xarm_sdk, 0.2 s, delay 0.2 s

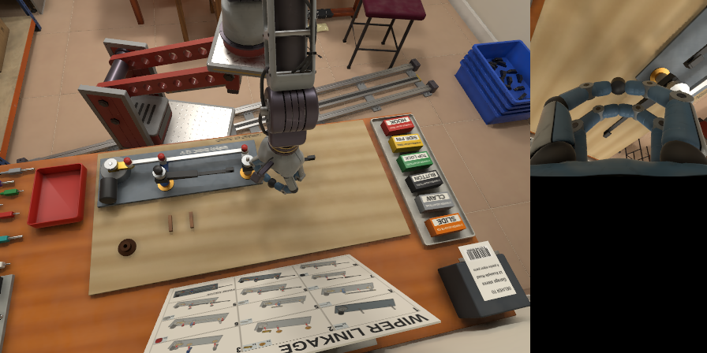R 431 -496 884, 0 -1 -100, -86 51 -1, 14, tips 18 -15 130, 18 15 130, -18 5 131, -18 -6 131. Base. Camera 405 -813 1508, 0 46 -89, 99 11 5
arm.set_servo_cartesian([431.1, -496.0, 884.3, -179.6, -0.2, -120.7])
arm.set_gripper_position(96)
arm.move_thumb(18.4, -15.2, 130.4)
arm.move_index(18.4, 14.9, 130.0)
arm.move_middle(-18.4, 4.7, 131.1)
arm.move_ring(-18.4, -6.4, 131.0)
base.move(0.0, 0.0, 0.0)

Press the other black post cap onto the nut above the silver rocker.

arm.set_servo_cartesian([383.4, -434.2, 909.7, -180.2, 0.1, -122.9])
arm.set_gripper_position(0)
arm.move_thumb(18.4, -7.2, 126.0)
arm.move_index(18.4, 2.9, 123.8)
arm.move_middle(-18.4, -9.1, 122.6)
arm.move_ring(-18.4, 7.4, 122.5)
base.move(0.1, 0.2, 0.0)
